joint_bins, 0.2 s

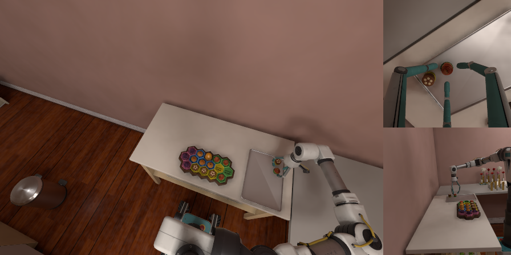R joints 69 62 -75 82 -100 84 80, 547 -383 54, 0 0 -100, -49 87 0, 56, tips 0 -34 199, 30 17 199, -30 17 200. Torso joints 377. Base. Camera 61 13 1087, 48 19 -85, 35 -94 -1

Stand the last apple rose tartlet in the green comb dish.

125 127 127 126 127 124 127 70 128 131 128 126 126 128 131 127 128 128 128 128 128
